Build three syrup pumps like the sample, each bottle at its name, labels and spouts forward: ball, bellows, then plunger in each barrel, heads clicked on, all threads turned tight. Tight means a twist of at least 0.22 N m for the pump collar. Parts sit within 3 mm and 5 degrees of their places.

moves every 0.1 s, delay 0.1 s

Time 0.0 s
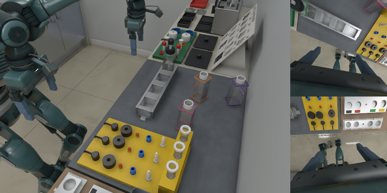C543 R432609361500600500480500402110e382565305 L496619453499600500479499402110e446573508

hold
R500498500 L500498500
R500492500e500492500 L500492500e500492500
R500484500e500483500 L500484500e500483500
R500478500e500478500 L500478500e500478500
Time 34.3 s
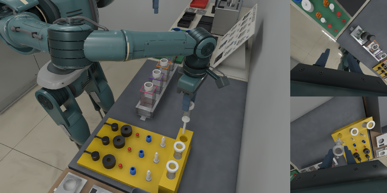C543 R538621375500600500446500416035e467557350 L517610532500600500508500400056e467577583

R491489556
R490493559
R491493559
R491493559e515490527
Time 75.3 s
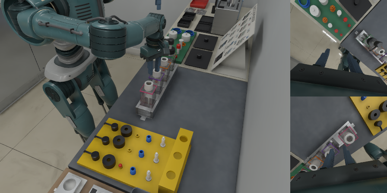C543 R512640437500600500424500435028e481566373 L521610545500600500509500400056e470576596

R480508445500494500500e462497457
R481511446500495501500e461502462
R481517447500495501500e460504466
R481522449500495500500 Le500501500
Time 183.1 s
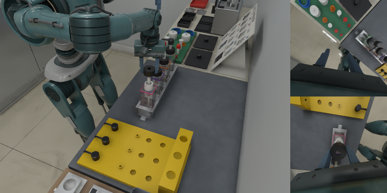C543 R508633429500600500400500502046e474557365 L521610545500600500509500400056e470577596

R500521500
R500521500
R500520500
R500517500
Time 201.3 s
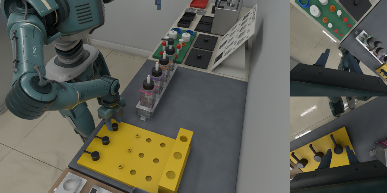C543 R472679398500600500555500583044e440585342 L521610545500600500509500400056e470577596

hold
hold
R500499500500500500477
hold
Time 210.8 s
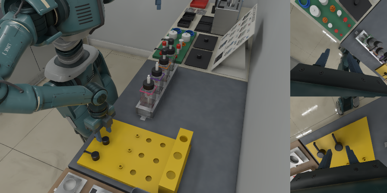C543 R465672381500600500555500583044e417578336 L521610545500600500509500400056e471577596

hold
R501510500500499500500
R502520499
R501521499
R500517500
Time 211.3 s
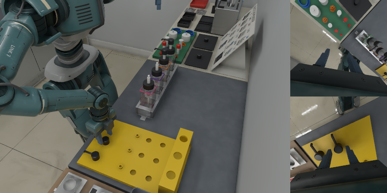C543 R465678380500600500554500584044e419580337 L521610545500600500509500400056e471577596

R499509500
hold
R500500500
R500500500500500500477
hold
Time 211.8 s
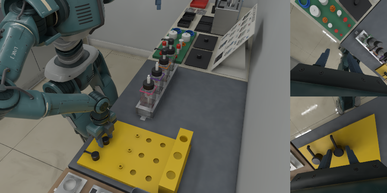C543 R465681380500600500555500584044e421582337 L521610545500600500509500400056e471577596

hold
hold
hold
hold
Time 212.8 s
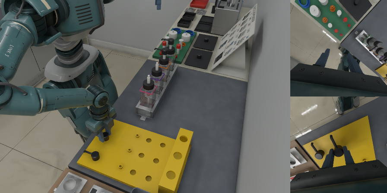C543 R466673381501600500555499584029e418580337 L521610545500600500509500400056e471577596

R520457527e527485501
R525461533
R527462536
R527463536
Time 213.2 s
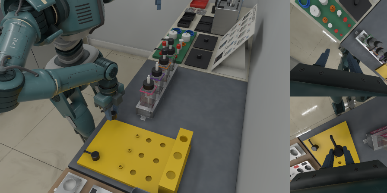C543 R475654394500600500555500584029e428574337 L521610545500600500509500400056e470577596

R526463536
R527463536
R528465537e544480522
R529468539
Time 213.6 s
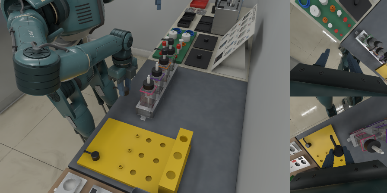C543 R487637410500600500555500584029e448568344 L521610545500600501509500400056e470577596

R531477541500501500500
R533484545
R534489546
R534491546
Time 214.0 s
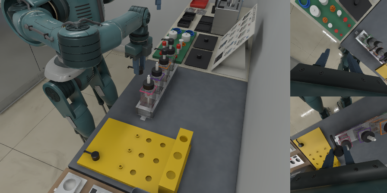C543 R500628429499600499555501583029e469562358 L521610545500600501509500400056e471577596

R533492545
R531493542
R525494533
R517496521
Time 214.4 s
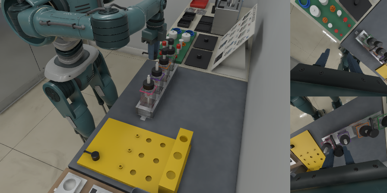C543 R514624448499600500555501583029e483561377 L521610545500600500509500400056e471577596

R509498510
hold
hold
hold
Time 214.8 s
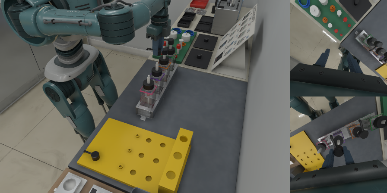C543 R517623452500600500555500583029e486561384 L521610545500600500509500400056e471577596

hold
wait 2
R500511500
R500521500500501500500
R500522500
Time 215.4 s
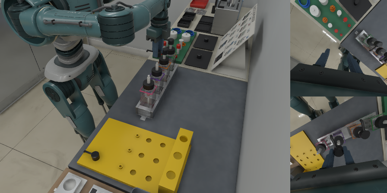C543 R517627452500600500556500583029e486562384 L521610545500600500509500400056e470577596

R500518500e501506501
R500514500
R500510500
R500509500
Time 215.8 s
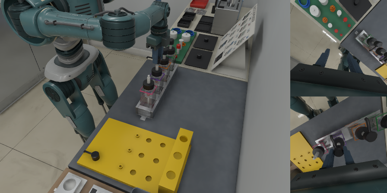C543 R517634452500600500556500583029e487566384 L521610545500600500509500400056e470577596

R500510500
R500512500
R499514499
hold
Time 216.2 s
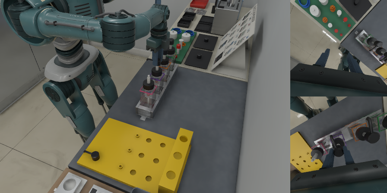C543 R517636452500600500556500583029e487567384 L521610545500600500509500400056e470577596

R499509499
R500504499
R500499499
R500493499
R499489500
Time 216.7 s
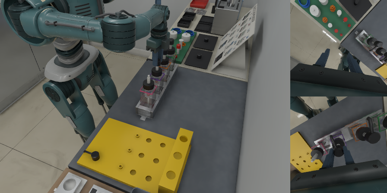C543 R517637452500600500556500583029e487568384 L521611545500600500509500400056e470577596

R499492500
hold
R501499500
hold
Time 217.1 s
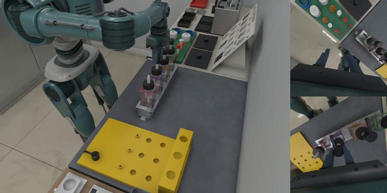C543 R517634452500600500556500583029e487566384 L521610545500600500509500400056e470577596

hold
hold
hold
R500504500
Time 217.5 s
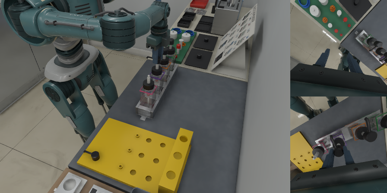C543 R517634452500600500556500583029e487566384 L521610545500600500509500400056e470577596

R500508500
R500507500
R500504500500500500515
hold
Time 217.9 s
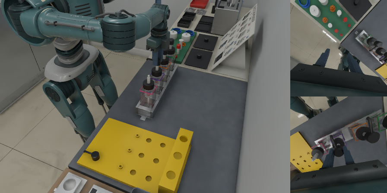C543 R517636452500600500556500583029e487567384 L521610545500600500509500400056e470577596

hold
hold
hold
hold
R500486500
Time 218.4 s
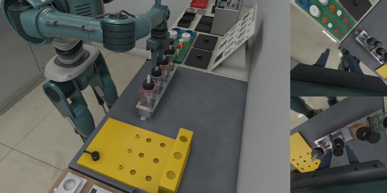C543 R517637452500600500556500583044e487568384 L521610545500600500509500400056e470577596

R498474497
R489476483
R478485468
R471496458
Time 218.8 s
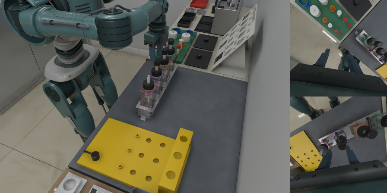C543 R514628447500600500556500583044e485563380 L521611545500600500509500400056e470577596

R469506454
R468511452
R468512453
R468517454e458504462
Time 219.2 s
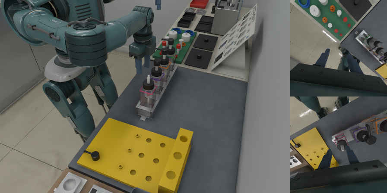C543 R500630427500600500556500583044e471563361 L521610545500600500509500400056e470577596

R469522455500499500500
R471526457
R471529458
R471530459499500501500
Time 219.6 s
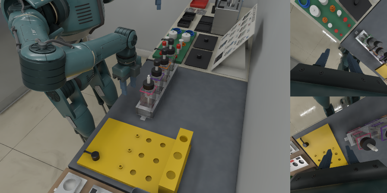C543 R487640407501600501555499583044e451567345 L521610545500600500509500400056e470577596

R472530460
R472531459e450507487
R471531458500499500500
R472529459
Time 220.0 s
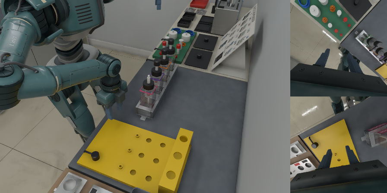C543 R474654389500600500555500584044e429572337 L521610545500600500509500400056e470577596

R472529460
R473529460
R475527462
R479522470
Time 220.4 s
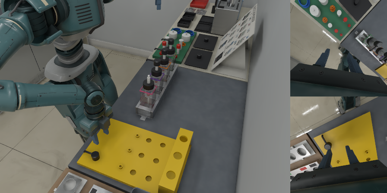C543 R462667371500600500554500584044e408575337 L521610545500600500509500400056e470577596

R486514480
R493507490
hold
hold
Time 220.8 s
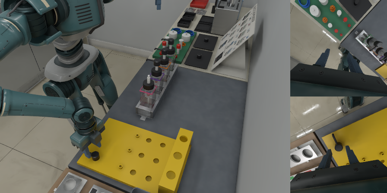C543 R457672363500600500554500584044e400575338 L521610545500600500509500400056e470577596

hold
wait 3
R501510499
R502520499
R502521500
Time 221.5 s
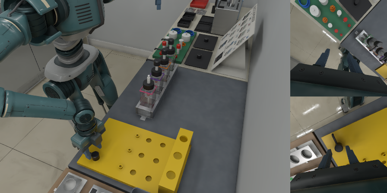C543 R457676363500600500554500584044e401576338 L521610545500600500509500400056e470577596

R501516500
R500509499
hold
R500500500
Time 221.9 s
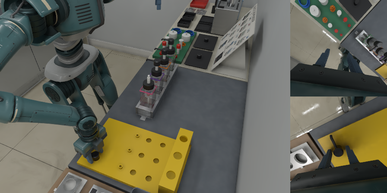C543 R458681363500600500554500584044e406578337 L521610545500600500509500400056e470577596

R500500500500500500477
hold
hold
hold
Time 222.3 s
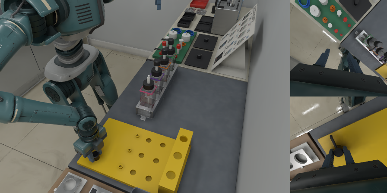C543 R458681363500600500554500584029e406578337 L521610545500600500509500400056e470577596

hold
hold
R502486503
R505472507
R515466519
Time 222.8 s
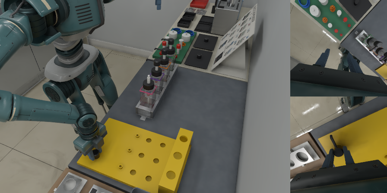C543 R459677364500600500554500584029e405577337 L521610545500600500509500400056e470577596

R524465531
R528466537
R529466538
R530466539
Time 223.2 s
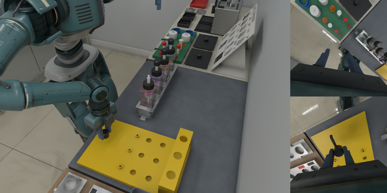C543 R469662377500600500554500584029e411576336 L521610545500600500509500400056e470577596

R529467538e549490504
R529467538
R529467538
R530466538
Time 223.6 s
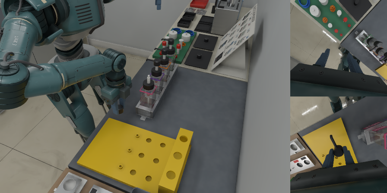C543 R482646395500600500554500584029e432572338 L521610545500600500509500400056e470577596

R530467538
R531468540
R531471541500501500500e547483529
R532476541
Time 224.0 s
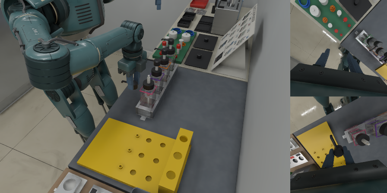C543 R495632412500600500555500584029e454567346 L521610545500600501509500400056e470577596

R531480540
R524486532
R517491522
R509496510
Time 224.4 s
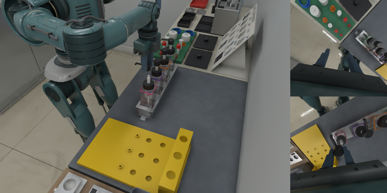C543 R507624428499600500555501583029e471562360 L521610545500600500509500400056e471577596

hold
hold
hold
hold
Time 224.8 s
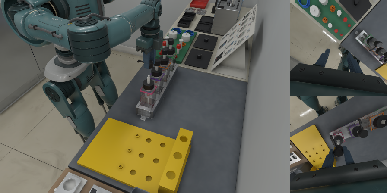C543 R508624429500600500555500583029e473561363 L521610545500600500509500400056e471577596

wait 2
R499511500500501500500
R499521500
R500522500
R500518500
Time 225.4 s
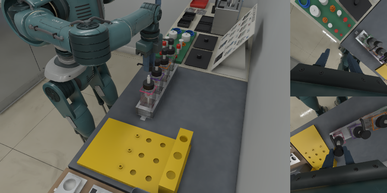C543 R508628429500600500556500583029e473564363 L521610545500600500509500400056e471577596

R500513500
R500510500
R500509500
R500510500
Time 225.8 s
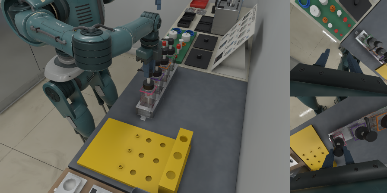C543 R508635429500600500556500583029e474567363 L521610545500600500509500400056e471577596

R500512499
R499514499
R500512499
R499509499
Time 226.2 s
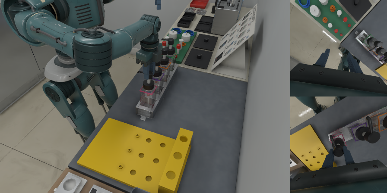C543 R508637429500600500556500583029e474569363 L521610545500600500509500400056e471577596

R499505499
R499499499
R500494500
R500489500
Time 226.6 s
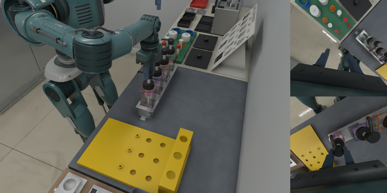C543 R508637429500600500556500583029e474569363 L521611545500600500509500400056e470577596

R500491500
R500496500500500500490
hold
hold
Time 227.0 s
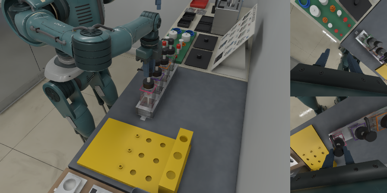C543 R508634429500600500556500583029e473567363 L521610545500600500509500400056e471577596

hold
R500504500
R500509500
R500508500500501500500
